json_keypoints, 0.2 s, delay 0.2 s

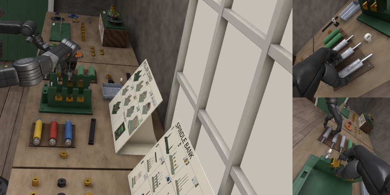R 410 286 118, -6 7 -100, -16 98 8, 27, tips 21 33 125, 24 67 128, 4 84 125, -12 84 122, -28 87 109. L 262 489 53, 0 0 -100, -98 -21 0, 50, tips 15 -14 125, 21 -80 126, 4 -80 126, -12 -80 122, -28 -82 109. Base. Camera 856 -1422 918, -1 90 -45, 98 9 15
{"right": {"points": [417.7, 277.6, 237.0, 413.7, 263.2, 115.6, 406.1, 309.7, 119.5], "thumb": [20.6, 33.4, 125.4], "index": [23.7, 67.5, 128.0], "middle": [4.2, 84.0, 125.5], "ring": [-12.2, 84.4, 121.6], "little": [-27.7, 87.1, 109.3]}, "left": {"points": [261.7, 488.9, 172.8, 227.7, 481.9, 52.6, 296.7, 496.4, 52.9], "thumb": [14.9, -14.3, 124.8], "index": [21.3, -79.8, 125.6], "middle": [4.2, -79.7, 125.5], "ring": [-12.4, -80.4, 121.9], "little": [-27.8, -81.8, 109.3]}, "base": [0.0, 0.0, 0.000]}

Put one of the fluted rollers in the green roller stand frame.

{"right": {"points": [417.2, 279.3, 232.7, 412.4, 270.5, 112.0, 407.2, 302.7, 114.3], "thumb": [22.5, 50.1, 120.0], "index": [21.7, 52.3, 124.1], "middle": [4.2, 84.1, 125.5], "ring": [-12.2, 84.6, 121.6], "little": [-27.6, 86.5, 109.3]}, "left": {"points": [260.9, 488.8, 170.7, 228.1, 482.1, 50.5, 294.7, 496.1, 50.8], "thumb": [14.9, -16.7, 124.8], "index": [21.3, -77.2, 125.7], "middle": [4.2, -77.1, 125.5], "ring": [-12.4, -77.8, 121.9], "little": [-27.8, -79.7, 109.4]}, "base": [0.1, 0.0, 0.000]}
